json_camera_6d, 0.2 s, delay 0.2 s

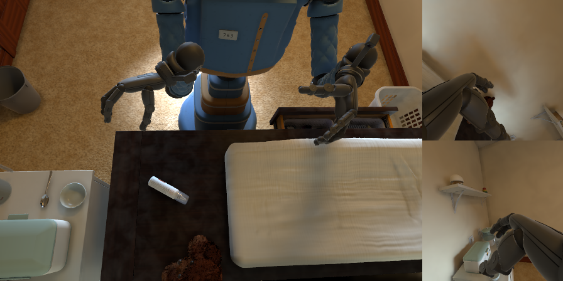R -207 -49 621, -34 90 25, -90 -24 -36, 67, tips 17 6 124, 27 88 125, 6 89 125, -16 90 121. L 232 -62 567, -94 29 -18, -33 -92 22, 96, tips 17 13 122, 29 -106 124, 6 -107 125, -18 -107 121. Camera 913, 6 -35 -93
{"right": {"position": [-0.207, -0.049, 0.621], "rotation": [0.266, 0.352, -0.897, -0.901, -0.241, -0.362], "gripper": 0.067, "thumb": [0.017, 0.006, 0.124], "index": [0.027, 0.088, 0.125], "middle": [0.006, 0.089, 0.125], "ring": [-0.016, 0.090, 0.121]}, "left": {"position": [0.232, -0.062, 0.567], "rotation": [0.104, -0.266, -0.958, -0.328, -0.919, 0.220], "gripper": 0.096, "thumb": [0.017, 0.013, 0.122], "index": [0.029, -0.106, 0.124], "middle": [0.006, -0.107, 0.125], "ring": [-0.018, -0.107, 0.121]}}

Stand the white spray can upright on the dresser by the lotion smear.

{"right": {"position": [-0.178, 0.004, 0.660], "rotation": [0.395, 0.547, -0.738, -0.855, -0.073, -0.513], "gripper": 0.068, "thumb": [0.017, 0.004, 0.124], "index": [0.027, 0.089, 0.124], "middle": [0.006, 0.088, 0.125], "ring": [-0.017, 0.090, 0.121]}, "left": {"position": [0.232, -0.062, 0.567], "rotation": [0.104, -0.267, -0.958, -0.328, -0.919, 0.221], "gripper": 0.096, "thumb": [0.017, 0.013, 0.122], "index": [0.029, -0.106, 0.124], "middle": [0.006, -0.107, 0.125], "ring": [-0.018, -0.107, 0.121]}}
